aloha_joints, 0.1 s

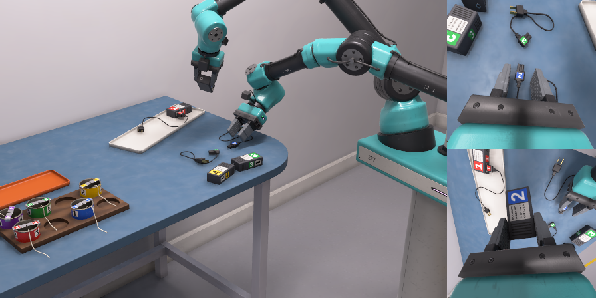R joints 28 24 87 139 -61 132, 534 -569 216, -8 -31 -95, -63 76 -19, 45. L joints -62 85 51 108 -65 108, 481 -459 44, 80 14 -59, 18 -98 1, 39. Camera 1596 1137 875, -50 -76 -41, -83 55 0
[-1.083, 1.490, 0.891, 1.893, -1.136, 1.890, 0.41, 0.487, 0.412, 1.513, 2.423, -1.073, 2.311, 0.47]

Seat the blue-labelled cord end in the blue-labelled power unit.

[-1.073, 1.514, 0.878, 1.880, -1.125, 1.900, 0.41, 0.487, 0.412, 1.513, 2.422, -1.074, 2.311, 0.37]
